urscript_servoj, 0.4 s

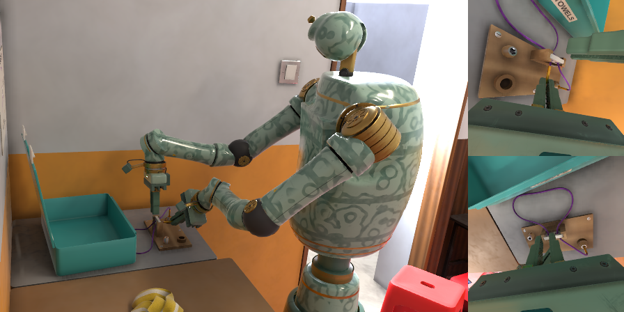R joints 49 3 -23 63 74 -129 49, 551 -130 97, -5 14 -99, 32 -94 -15, 14. L joints 48 0 -82 75 23 -57 -47, 486 -146 55, 58 -45 -68, 25 -70 67, 4. Torso joints 373. Base. Camera 440 1208 695, -9 -95 -29, -99 6 9
servoj([0.8548, 0.0535, -0.4022, 1.0984, 1.2882, -2.2539, 0.8556]) # right
rq_move(223) # right
servoj([0.8430, 0.0076, -1.4369, 1.3171, 0.3953, -0.9992, -0.8148]) # left
rq_move(246) # left
set_torso([0.373])
set_base([0.000, 0.000, 0.0000])

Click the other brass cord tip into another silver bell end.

servoj([0.8080, 0.1111, -0.3280, 1.2070, 1.6046, -2.5009, 1.2218]) # right
rq_move(216) # right
servoj([0.8782, 0.0701, -1.5322, 1.4064, 0.3524, -0.9503, -0.9327]) # left
rq_move(255) # left
set_base([0.000, 0.000, -0.0003])
